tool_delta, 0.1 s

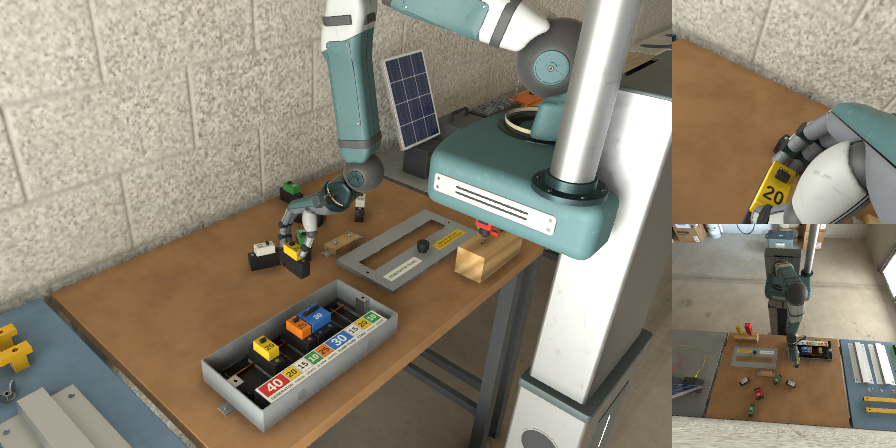R -73 652 1026, -24 95 -20, -65 -1 76, 39, tips 15 20 124, 22 74 125, 5 75 125. Base. Camera 1588, 1 50 86, 100 -2 0

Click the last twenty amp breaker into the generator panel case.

R493439501502499495485t503528492i499481495m500489497 B500500500
